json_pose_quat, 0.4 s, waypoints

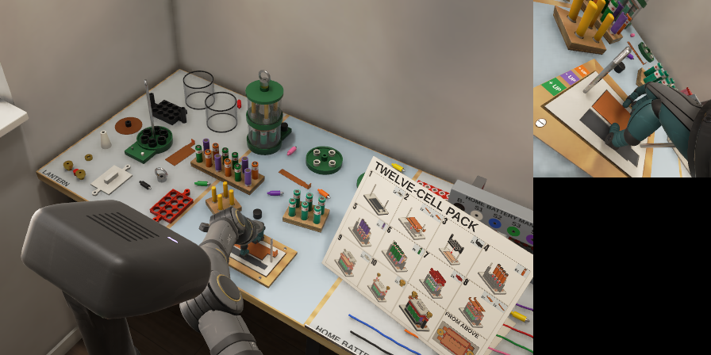R 607 265 829, -1 -2 -100, 97 -25 -1, 23, tips 14 15 91, 13 62 92, 5 38 53. Base. Camera -320 -98 2029, 68 24 -69, 34 -94 0
{"arm": {"position": [0.607, 0.265, 0.829], "rotation": [0.005, 0.790, 0.614, -0.013], "gripper": 0.023, "thumb": [0.014, 0.015, 0.091], "index": [0.013, 0.062, 0.092], "middle": [0.005, 0.038, 0.053]}, "base": [0.000, 0.000, 0.000]}

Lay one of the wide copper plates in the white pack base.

{"arm": {"position": [0.608, 0.266, 0.828], "rotation": [0.005, 0.789, 0.614, -0.014], "gripper": 0.021, "thumb": [0.014, 0.014, 0.091], "index": [0.014, 0.062, 0.092]}}
